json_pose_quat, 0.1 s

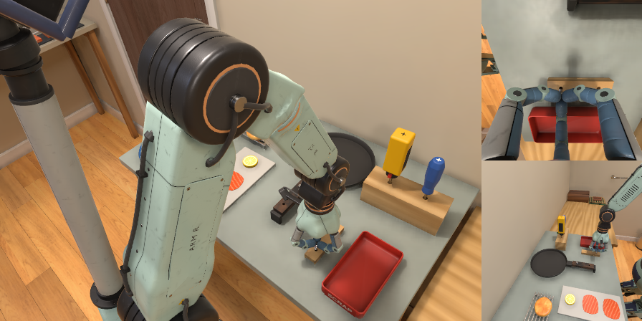R 313 25 41, 0 0 -100, 94 -33 0, 4, tips 0 -10 132, 8 5 133, -10 5 133. Base. Camera -15 -277 768, 34 62 -70, 81 -58 -12
{"arm": {"position": [0.313, 0.025, 0.041], "rotation": [0.001, -0.816, -0.578, 0.001], "gripper": 0.004, "thumb": [0.000, -0.010, 0.132], "index": [0.008, 0.005, 0.133], "middle": [-0.010, 0.005, 0.133]}, "base": [0.000, 0.000, 0.000]}

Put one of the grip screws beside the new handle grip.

{"arm": {"position": [0.313, 0.026, 0.037], "gripper": 0.000, "thumb": [0.000, -0.007, 0.130], "index": [0.002, 0.002, 0.129], "middle": [-0.004, 0.002, 0.129]}}
